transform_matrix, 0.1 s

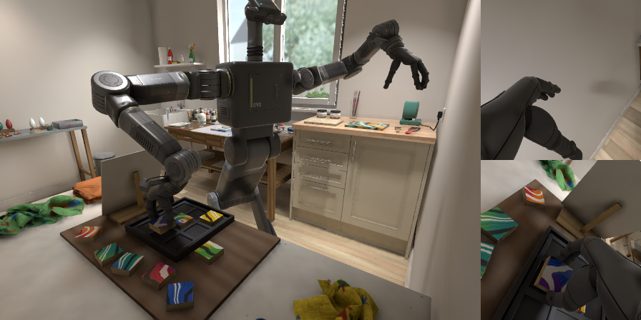R 214 -470 69, 0 0 -100, -92 -40 0, 52, tips 15 14 124, 24 81 125, 7 81 125, -10 43 56, -22 42 51. L 361 397 431, 1 0 -100, -100 0 -1, 96, tips 15 12 123, 21 -106 124, 4 -106 125, -13 -107 122, -28 -104 102. Base. Camera 898 -576 470, -83 46 -31, 49 87 -2
right matrix: 0.396 -0.918 0.002 0.214 -0.918 -0.396 0.003 -0.470 -0.002 -0.003 -1.000 0.069; gripper: 0.052; thumb: 0.015 0.014 0.124; index: 0.024 0.081 0.125; middle: 0.007 0.081 0.125; ring: -0.010 0.043 0.056; little: -0.022 0.042 0.051
left matrix: 0.000 -1.000 0.007 0.361 -1.000 0.000 0.000 0.397 0.000 -0.007 -1.000 0.431; gripper: 0.096; thumb: 0.015 0.012 0.123; index: 0.021 -0.106 0.124; middle: 0.004 -0.106 0.125; ring: -0.013 -0.107 0.122; little: -0.028 -0.104 0.102
base: 0.000 0.000 0.000

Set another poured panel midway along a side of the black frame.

right matrix: 0.410 -0.912 -0.004 0.211 -0.912 -0.410 0.000 -0.471 -0.001 0.004 -1.000 0.069; gripper: 0.037; thumb: 0.016 0.025 0.123; index: 0.024 0.075 0.125; middle: 0.006 0.076 0.124; ring: -0.010 0.043 0.055; little: -0.021 0.041 0.052
left matrix: 0.000 -1.000 0.006 0.361 -1.000 0.000 -0.001 0.397 0.001 -0.006 -1.000 0.431
